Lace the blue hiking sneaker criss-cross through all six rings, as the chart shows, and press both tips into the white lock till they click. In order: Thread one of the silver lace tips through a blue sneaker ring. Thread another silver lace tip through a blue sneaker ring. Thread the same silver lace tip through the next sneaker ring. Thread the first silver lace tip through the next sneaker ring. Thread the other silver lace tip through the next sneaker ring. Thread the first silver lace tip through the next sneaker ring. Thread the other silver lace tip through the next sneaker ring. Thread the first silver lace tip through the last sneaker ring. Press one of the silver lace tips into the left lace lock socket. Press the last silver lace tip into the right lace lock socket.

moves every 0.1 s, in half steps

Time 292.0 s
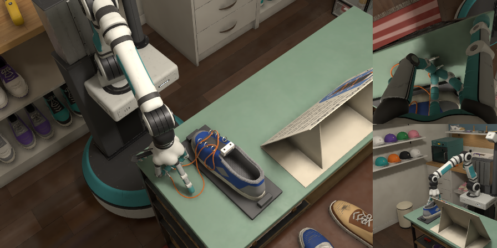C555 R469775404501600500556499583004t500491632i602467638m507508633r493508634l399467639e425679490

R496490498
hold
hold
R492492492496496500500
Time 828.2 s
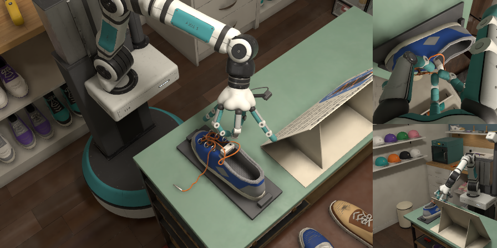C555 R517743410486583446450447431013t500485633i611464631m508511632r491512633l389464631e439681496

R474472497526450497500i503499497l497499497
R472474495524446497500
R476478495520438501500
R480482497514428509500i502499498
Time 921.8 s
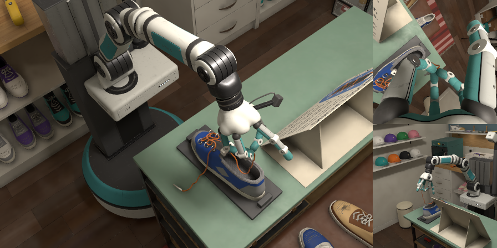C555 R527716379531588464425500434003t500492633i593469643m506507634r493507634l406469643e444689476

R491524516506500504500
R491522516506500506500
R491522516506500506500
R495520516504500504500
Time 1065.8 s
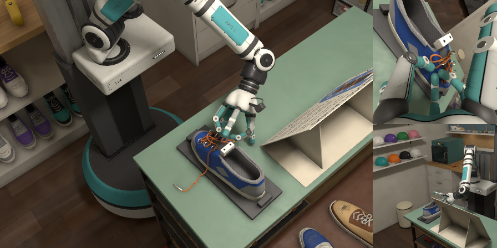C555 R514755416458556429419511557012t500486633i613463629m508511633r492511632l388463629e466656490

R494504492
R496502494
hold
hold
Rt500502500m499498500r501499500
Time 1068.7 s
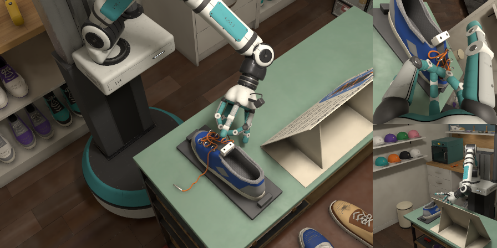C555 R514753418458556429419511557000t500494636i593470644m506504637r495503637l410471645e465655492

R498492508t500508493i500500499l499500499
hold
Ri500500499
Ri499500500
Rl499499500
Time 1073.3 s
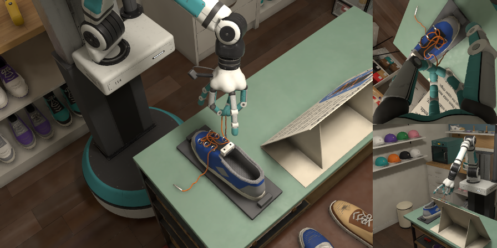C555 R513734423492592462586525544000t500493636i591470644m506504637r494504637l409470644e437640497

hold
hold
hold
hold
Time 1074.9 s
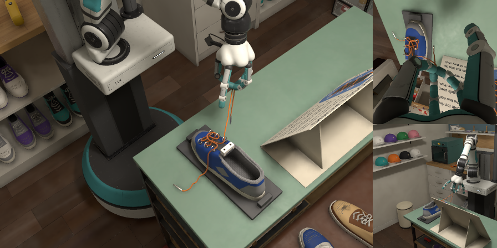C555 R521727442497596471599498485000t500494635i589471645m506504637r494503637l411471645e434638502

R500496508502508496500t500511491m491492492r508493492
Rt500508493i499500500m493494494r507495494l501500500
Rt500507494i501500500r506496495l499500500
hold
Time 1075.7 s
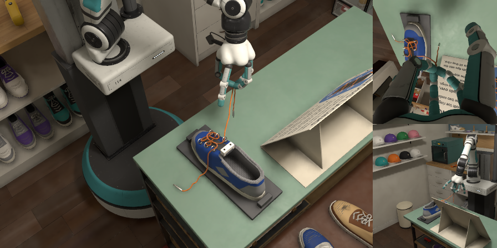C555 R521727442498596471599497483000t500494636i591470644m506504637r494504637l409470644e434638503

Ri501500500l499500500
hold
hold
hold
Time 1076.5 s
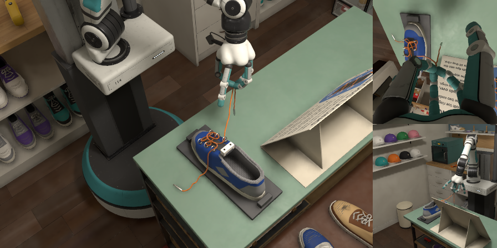C555 R521727442498596471599497483000t500494636i592470644m506504637r494504637l408470644e434638503

hold
R498500504500514494500
R496504508501532488500
R495508514503554478500t500508493
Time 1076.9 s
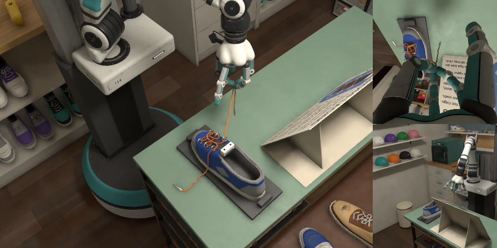C555 R521728444499596472594491467000t500494636i592470644m506504637r494504637l408470644e433638503

R495512520502572470500t500509492i499500500m492493493r507494493l501500500
R495512524504582468500t500510492i498500501r508493493
R495514524508588468500t500511491m491492492r508493492l502500500
R495518520510588467500t500511490i499501501m491491491r509492492
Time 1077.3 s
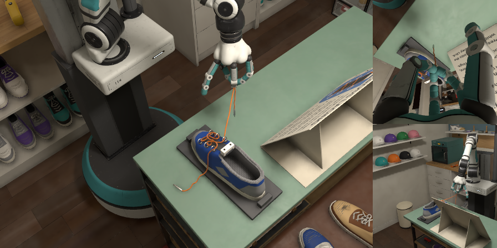C555 R521731449506596474551475418000t500494636i590470645m506504637r494504637l410471645e430637505

R495522518510588467500t500512489m490491490r509492491
R495526516512588469500
R497528514515588471500l500501501
R497528512517588473500
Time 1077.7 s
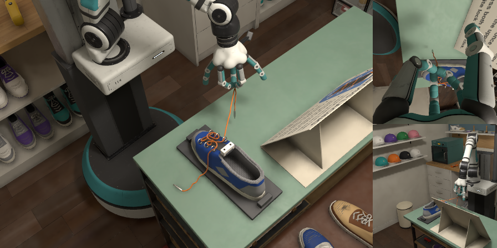C555 R521737452511597478482480404000t500494635i590471645m506504637r494503637l410471645e428637505

R495530510517588475500
R494528508517584477500l501500500
R494528506515578479500
R498530500513574481500t500512490
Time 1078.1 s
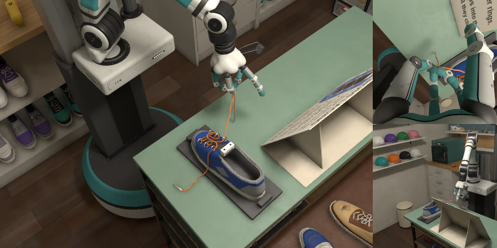C555 R521743454514597481431496427000t500494635i590471645m506504637r494503637l411471645e429637505

R500532494513570483500
R501530484511560487500
R501528476510548491500
R503530472508538494500
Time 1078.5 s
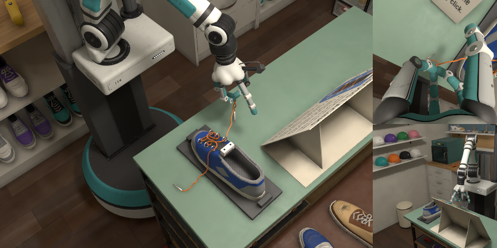C555 R521751451515597483406508466000t500494635i590471645m506504637r494503637l411471645e433638502

R504528468506530496500
R502526464504522498500
R502524462504514498500t500510491m491492492r508493492
R504520460502508498500t500508493m492494493r507495494
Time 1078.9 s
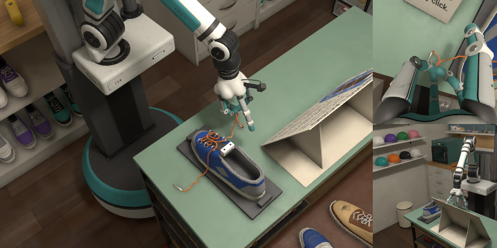C555 R523758442514598484402512485000t500494635i590471645m507504637r494504637l411471645e440641497

R504518460502506500500t500507494m493495494r506495495l499500500
R502514470502504500500i501499499
R501508480500504500500l498499499
R499502490t500503495i507497496m495498495r504499495l493498496
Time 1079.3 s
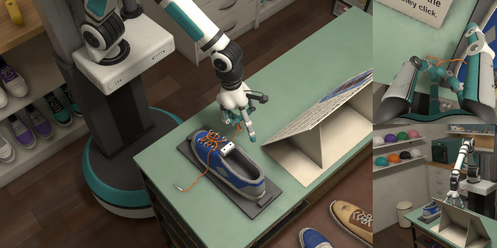C555 R524761436513598485401512488000t500494635i590471645m507504637r494504637l410471645e444643492

Rt500496497i513496492m499504496r500505496l487496492
Rt500491498i517495489m504510499r495511500l483494489
Rt500490499i515495489m504510500r497508498l484495489
Rt500493500i511496491m502505498l488496491
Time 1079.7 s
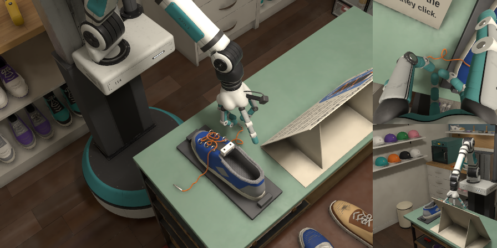C555 R524761436513598484401512489013t500486633i606466635m509512635r491511635l393465634e444643492

Rt500498500
hold
hold
Ri501500499
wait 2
R496494506
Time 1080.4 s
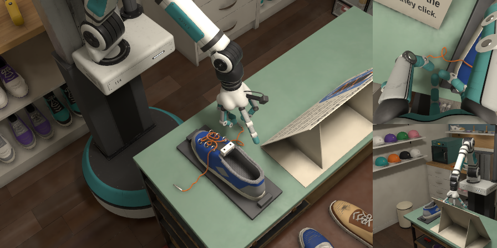C555 R524761436513598484401512489016t500484633i612463629m509513633r491513633l388464630e444643492

R495490512t500499500m501501500r499501500
R489488523500498500500
R486490533502498502500
R478498541502498502500
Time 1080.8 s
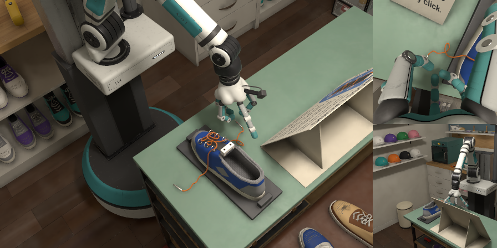C555 R522759441513598485401511488018t500483633i613463629m510513633r490513633l388464630e441642495

R470512548504496504500
R467518552504494506500
R467520552504496506500
R472516540504496504500
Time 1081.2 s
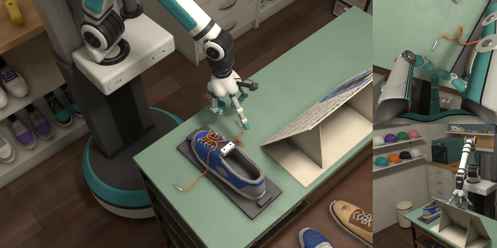C555 R516763452510599488401508485018t500483633i613463629m510514633r490514633l388464630e438640499

R479510527
R489504513
R494500504502500500500
hold
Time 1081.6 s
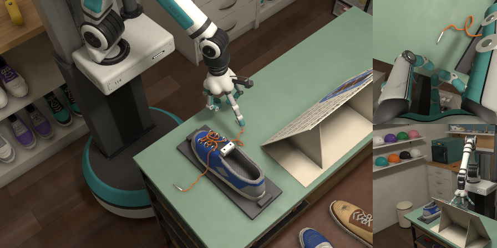C555 R513764456509599489402507484018t500483633i613463629m510514633r490514633l388464630e436639500

R498498498
hold
hold
R502502496502502502500t500498500m501501500r499501500
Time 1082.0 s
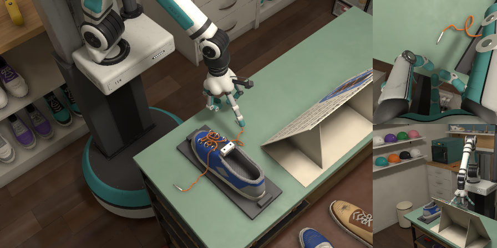C555 R513764455509599490402507484018t500483633i613463629m510514633r490514633l388464630e437639500

R507508488t500495500m503504500r497504500
R517518479504506504500
R525524471508508506500
R526526469508508506500
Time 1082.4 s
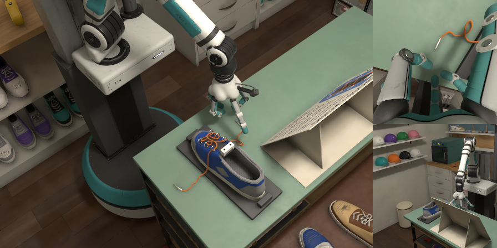C555 R517768451505600493401505488027t500479633i613463629m513517633r487517633l388464630e444643495

R525524471506508504500
R517518479504506504500
R509510487
R504504494502502500500
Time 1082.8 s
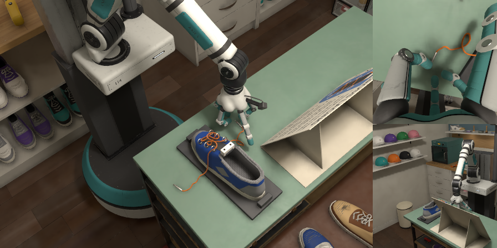C555 R521773446502600497400502492028t500478633i613463629m513517633r487518633l388464630e451647490

hold
hold
hold
hold
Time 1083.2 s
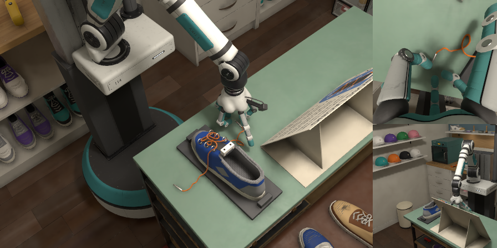C555 R522773446502600498400502493028t500478633i613463629m513517633r487518633l388464630e452647489

R502502496500498502500
R507508490502498502500
R509516487504498502500
R507518488504498502500
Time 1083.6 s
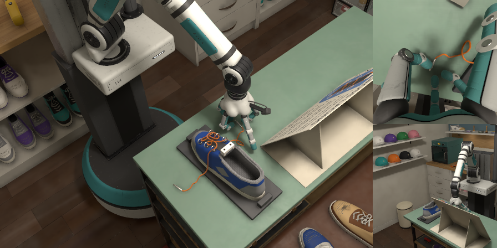C555 R524776444500600500400500491028t500478633i613463629m513517633r487518633l388464630e455650487

R504518492
R500516498
R498512500
R498506500
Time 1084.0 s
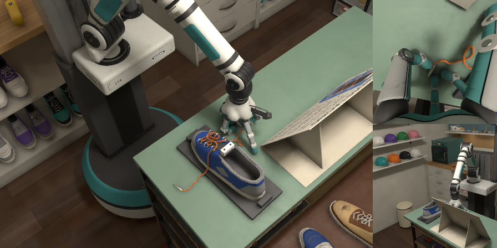C555 R524779443500600500400500491028t500478633i613463629m513517633r487518633l388464630e457652485

R498502500
hold
Rt500504500m498497500r502497500
Rt500505500m497496500r503496500
Rt500505500m497496500r503496500
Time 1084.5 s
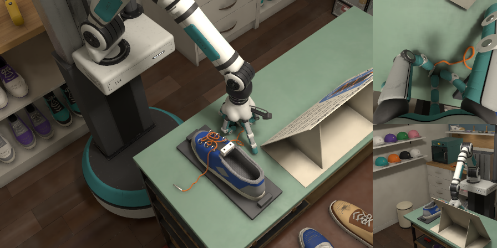C555 R524780443500600500400500491021t500482633i613463629m511515633r489515633l388464630e457652485

Rt500505500m497496500r503496500
Rt500505500m497496500r503496500
Rt500505500m497496500r503496500
Rt500505500m497496500r503496500
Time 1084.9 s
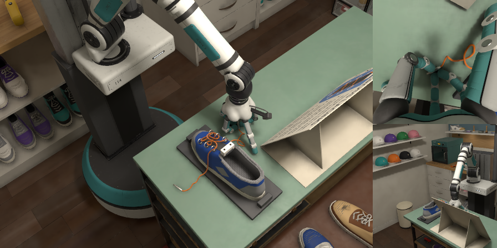C555 R524780443500600500400500491009t500488633i613463629m508510633r492510633l388464630e457652485

Rt500505500m497496500r503496500
Rt500505500m497496500r503496500
Rt500500499m498498500r501500500
Rt500502498i499500501m498499498r502498498l501500500
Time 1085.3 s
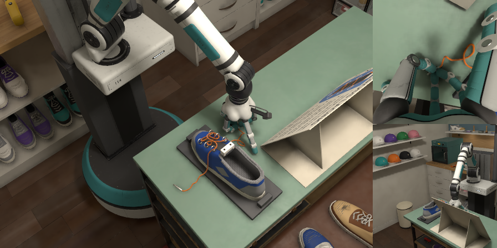C555 R524779443500600500400500491005t500491633i613463629m507508634r493509634l388464630e457652485

Rt500504496i496501504m497498496r503497496l503501503
Rt500504497i494502505m498498497l505502505
Ri494502505m497497497l505502504
Rt500503498i494502505l505502504
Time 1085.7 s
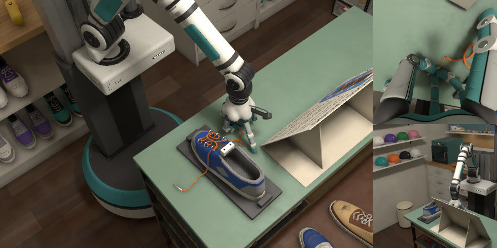C555 R524779443500600500400500491005t500491632i607465634m507508633r493509633l393465635e457652485

Ri494502505l505501504
Rl506502505
R496496500
R494490502i494502505l504501503
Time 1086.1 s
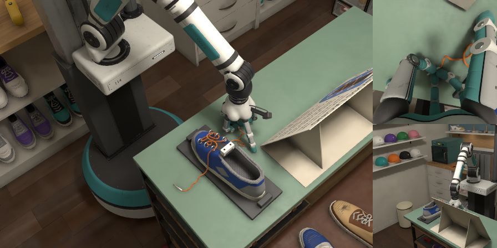C555 R524779443501600500400501491005t500491632i604466636m507508633r493509633l396466637e457652485

R494482504i494502504
R494474504
R494470504
R494476504i497501502
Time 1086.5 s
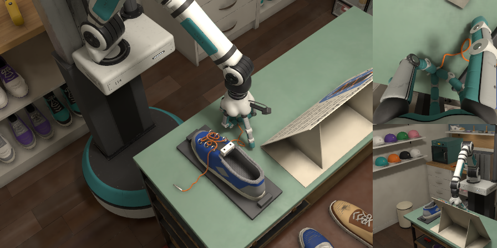C555 R523774444500600500400500491005t500491632i599468640m507508633r493509633l400467640e454649487

R496486502500500502500i496501502
R498492500
hold
Ri498501501
hold
R496502500
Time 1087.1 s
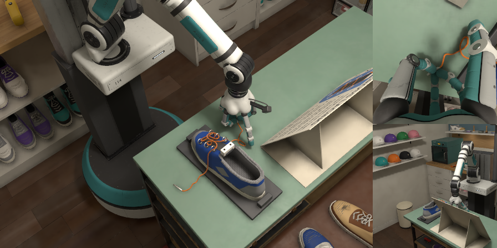C555 R523773444499600500400499491005t500491632i594469642m507508633r493509633l400467640e454649487

R496508500
R498516500
R498524500
R498526500
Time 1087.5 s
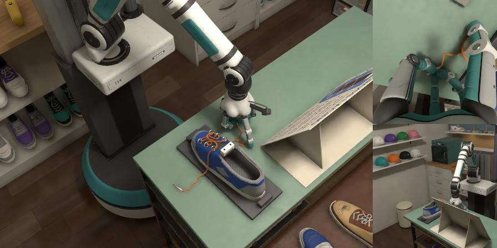C555 R523776445499600500400499491005t500491632i594470643m507508633r493509633l400467640e455650486

R498518500
R496512500
hold
Rt500501499m498498498r501498498
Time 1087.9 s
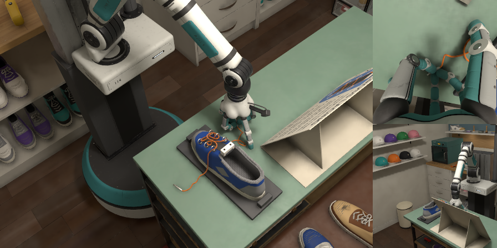C555 R523778444501600499400500491005t500491632i595469642m507508633r493509633l399467639e456651486

Rt500500499i500501500m500499500r500499500l501500500
Rt500499500m500501500r500501500
Rt500499500m501501500r500501500
Rt500499500m501502500r499502500
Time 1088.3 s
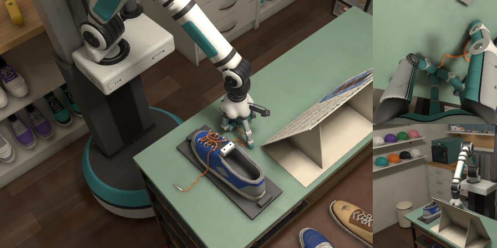C555 R523778445501600499400501491006t500490632i595470642m507509633r493509633l400467640e456651486

Rt500498500i499500501l499500500
Rt500495500i500499500m503504500r497504500l498500499
Rt500493501i505498497m503505500r497505500l492498494
Ri511496493l489497491
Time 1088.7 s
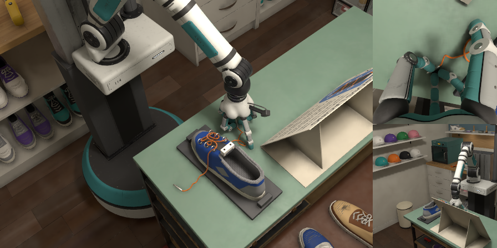C555 R523778444501600499400501491015t500486632i597469641m510512633r490513633l397466638e456651486

Ri512496491m501502500r499502500l490497491
R498504500i513495489l493498493
Ri513495489l497499497
Rt500499500i507497494l496499496
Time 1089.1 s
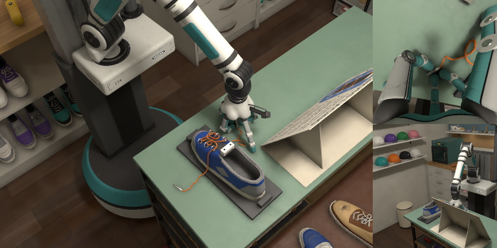C555 R523780444500600500400500491019t500483633i612463629m511514633r489514633l390464632e457651486

Ri501500499
Ri498501503
Rt500499500
hold
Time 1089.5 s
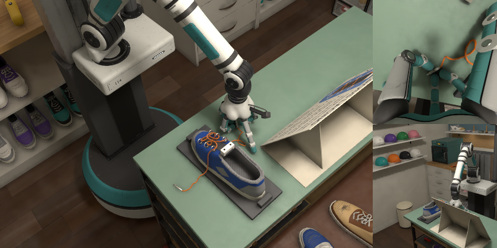C555 R523780444499600500400499491020t500482633i614463628m511514633r490514633l389464631e457651485

hold
R498498498
R496498494l498499498
R496498492
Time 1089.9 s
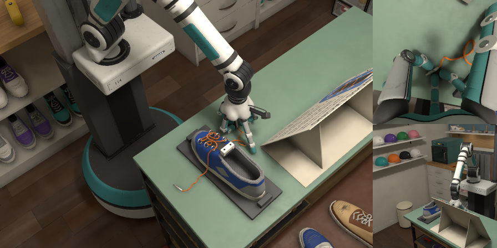C555 R523780444499600500400499491020t500482633i613463629m511514633r489514633l389464631e457651485

R496498494l497499497
R498500496l498499498
R498500498
hold
Rt500502500m499499500r501498500
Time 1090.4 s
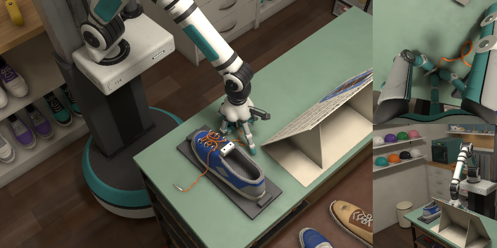C555 R523780443499600500400499491020t500482632i613463629m510514633r489514633l387463629e457652485

Rt500505500m497496500r503496500
hold
Rt500505500m497496500r503496500
Rt500505500m497496500r503496500
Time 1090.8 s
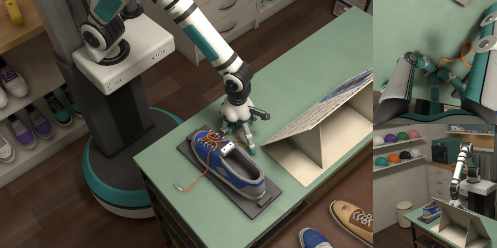C555 R523780443499600500400499491009t500488632i613463629m507510633r493510633l387463629e457652485

Rt500505500m497496500r503496500
Rt500505500m497496500r503496500
Rt500500501m496496500r501500499
R498500500t500502498i499501501m498498498r502498498l501500500
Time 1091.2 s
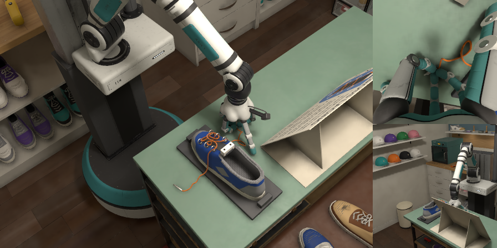C555 R523779443499600500400499491004t500490634i613463629m506507634r493508634l387463629e457652485

Rt500505496i496501504m497496496r504496496l503501503
Ri494502505r504496497l506502505
Ri494502505l506502505
Ri494502505l505502504
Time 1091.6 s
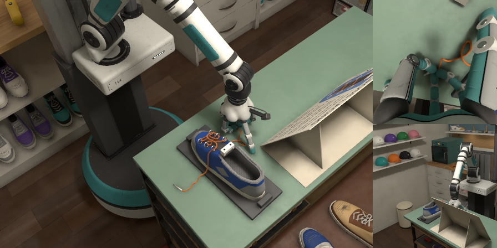C555 R523779443499600500400499491003t500491633i608465634m506507633r493508633l393465634e457652485

Ri494502505l506502505
hold
R496500500i494502505l506502504
R496494500i494502505l504501503
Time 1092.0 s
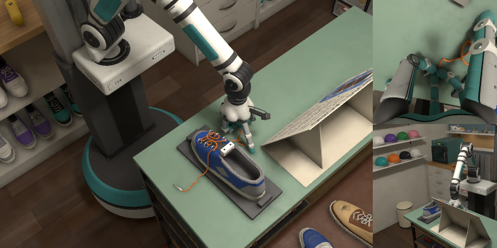C555 R523779443500600500400500491003t500491633i606466636m507507633r493508633l395466636e457651485

R494488502i495502504
R494478502i497501502l505502503
R496470504l503501502
R496472502
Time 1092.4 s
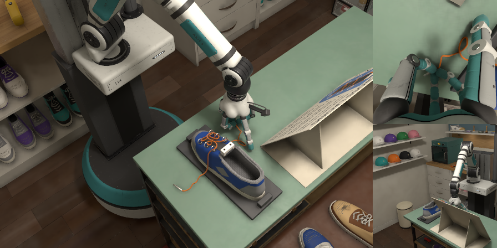C555 R522774443500600500400500491003t500491633i601467639m507507633r493508633l400468640e454650486

R496480502i498501501l504501502
hold
R498496500i496501502
Ri496501502l503501502
Ri496501502
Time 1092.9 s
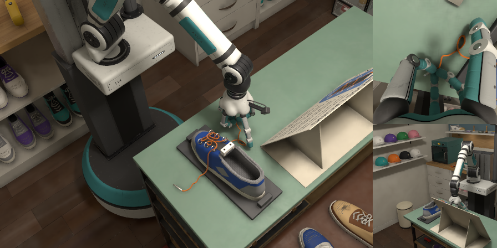C555 R522773444499600500400499491003t500491633i597469641m507507633r493508633l405469642e453649487

R498496500500496500500i496501502
R498494500498484500500
R498492500496468500500
R500486500494444502500
